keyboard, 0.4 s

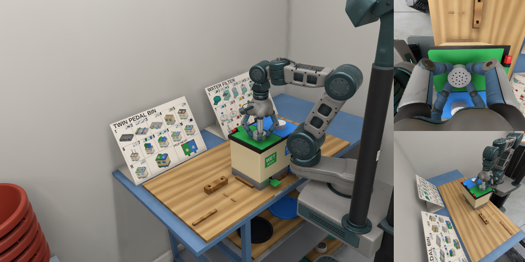R 188 681 1196, -3 100 3, 13 -3 99, 46, tips 0 -32 156, 32 0 157, 0 33 157, -33 0 157. Base. Camera 926, -5 48 88, 100 10 0

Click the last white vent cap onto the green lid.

> f11 x15
